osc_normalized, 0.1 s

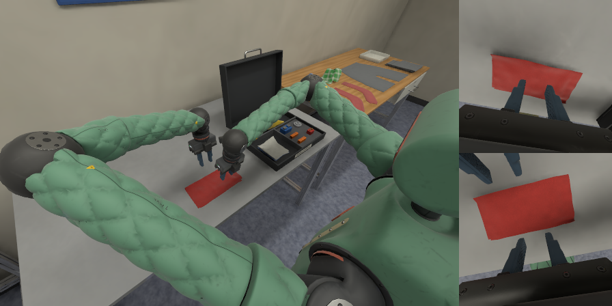R 568 42 113, 17 -1 -99, 0 -100 1, 36. L 686 67 113, -17 0 -99, 0 -100 0, 36. Base. Camera 144 409 772, 54 -48 -69, -63 -77 4

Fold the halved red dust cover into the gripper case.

[0.012, 0.033, -0.004, 0.000, 0.000, 0.000, 0.35, -0.007, -0.001, -0.002, 0.000, 0.000, 0.000, 0.35, 0.000, 0.000, 0.000]
